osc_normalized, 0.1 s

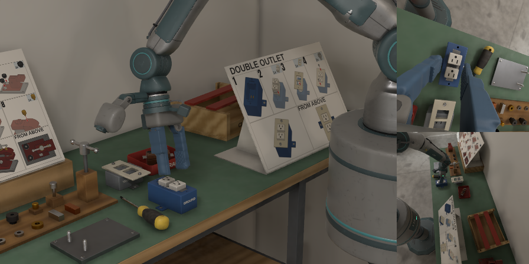R 375 400 954, -31 10 -94, -8 99 13, 44. Base. Camera -756 1248 1555, 72 -60 -34, -65 -76 -1

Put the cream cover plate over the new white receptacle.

[0.059, -0.052, -0.020, -0.102, -0.103, -0.013, -0.63, 0.000, 0.000, 0.000]
